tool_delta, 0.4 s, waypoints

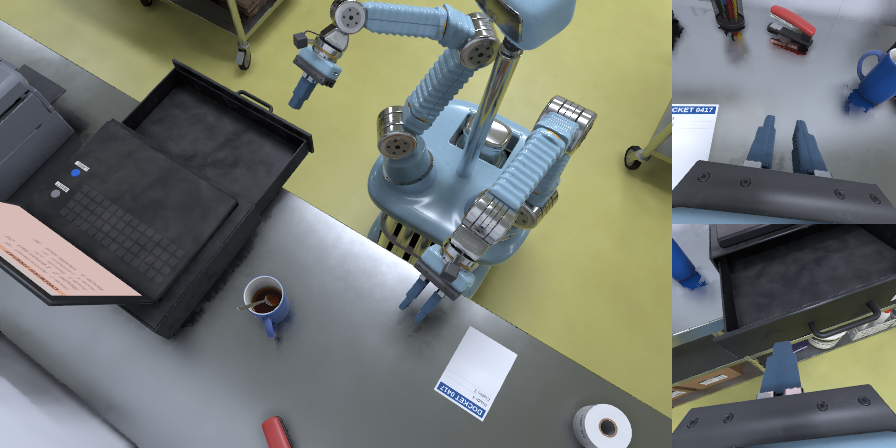R -133 962 723, -56 62 -56, -71 0 71, 0. L 106 947 231, -55 62 -56, -71 0 70, 25. Camera 1037, -4 92 40, 100 4 0

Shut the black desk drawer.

R484511514498496501500 L500500500
